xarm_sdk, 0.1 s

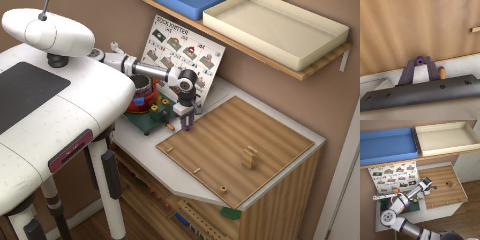R 646 -90 33, -1 0 -100, -97 25 1, 29. Base. Camera -428 -785 1179, 62 42 -66, 55 -84 -2
arm.set_servo_cartesian([645.9, -90.0, 32.6, 179.6, 0.1, -104.3])
arm.set_gripper_position(223)
base.move(0.0, 0.0, 0.0)

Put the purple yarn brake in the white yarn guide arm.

arm.set_servo_cartesian([646.3, -89.7, 25.5, 180.1, -0.1, -104.3])
